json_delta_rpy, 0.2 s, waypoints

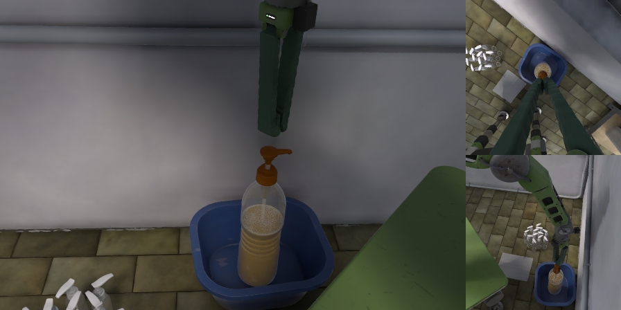R 573 -272 435, 0 0 -100, 0 -100 0, 0. Camera 185 294 892, 51 -60 -62, -75 -67 3

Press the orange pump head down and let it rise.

{"arm": {"position": {"x": 0.3, "y": 0.1, "z": -18.7}, "rotation": {"roll": 0.1, "pitch": 0.0, "yaw": -0.2}}}
